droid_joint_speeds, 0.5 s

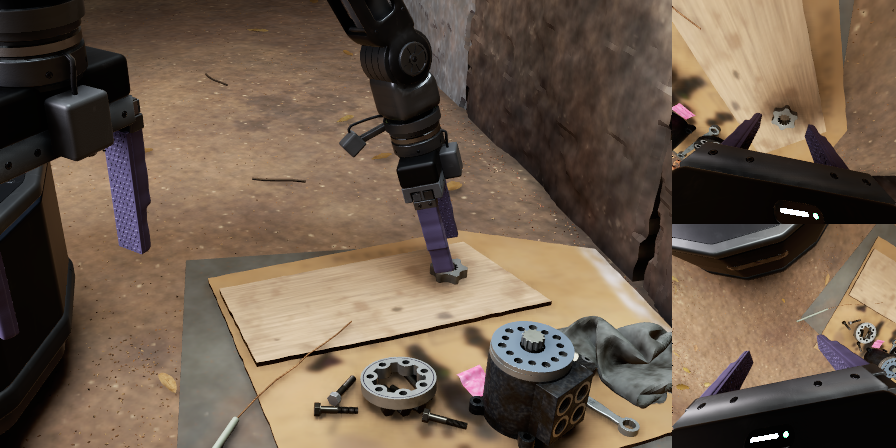R joints -32 49 -7 103 -20 39 44, 461 20 299, 0 0 -100, 0 100 0, 110. L joints 38 73 -16 64 23 16 -43, 516 560 59, 27 10 -96, -35 94 0, 76. Torso joints 46. Camera 855 -278 601, -45 74 -50, 85 52 1

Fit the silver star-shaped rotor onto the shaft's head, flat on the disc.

[0.00, 0.00, 0.00, 0.00, 0.00, 0.00, 0.00, 0.00, 0.01, 0.22, -0.06, -0.30, 0.00, 0.08, 0.08, 0.47, 0.000]
